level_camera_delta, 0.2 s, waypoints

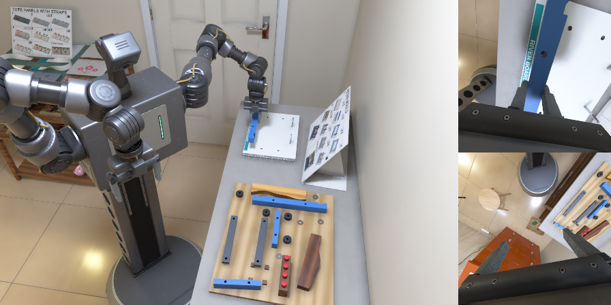R -254 787 731, 0 100 0, 77 0 63, 110. L 113 1189 1538, 0 100 0, 98 0 -18, 28. Base. Camera 1282, -1 67 74, 100 1 0

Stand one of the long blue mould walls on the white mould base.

R500500500 L500516500500500500488 B500500500
